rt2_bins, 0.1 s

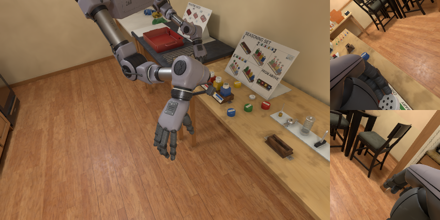R 576 -419 323, 13 -4 -99, -2 -100 3, 96, tips 15 -12 123, 26 105 124, 5 106 125, -16 106 122, -40 102 103. L 201 317 132, 1 1 -100, -70 71 0, 27, tips 15 -24 124, 22 -66 125, 5 -66 125, -12 -41 57, -27 -39 53. Base. Camera 833 -737 809, -53 55 -64, 79 60 -13

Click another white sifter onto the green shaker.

0 128 128 128 128 128 128 0 128 128 128 128 128 128 128 128 128 128 128 128 128 128 128 135 136 125 128 128 128 221 128 128 128 128 128 128 128 128 128 128 128 128 128 128 128 128 128 128
